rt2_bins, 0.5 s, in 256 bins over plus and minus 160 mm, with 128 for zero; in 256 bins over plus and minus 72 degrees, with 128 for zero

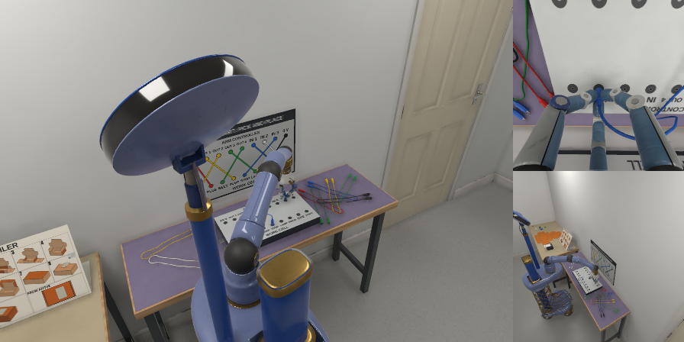R 450 -501 81, 0 -1 -100, 63 78 -1, 7, tips 0 -11 146, 11 6 146, -10 6 146. Base. Camera -584 340 1157, 69 -45 -57, -58 -81 -6

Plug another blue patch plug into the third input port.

0 128 128 120 128 128 128 255 128 128 128 128 128 128 128 128 128 128 128 128
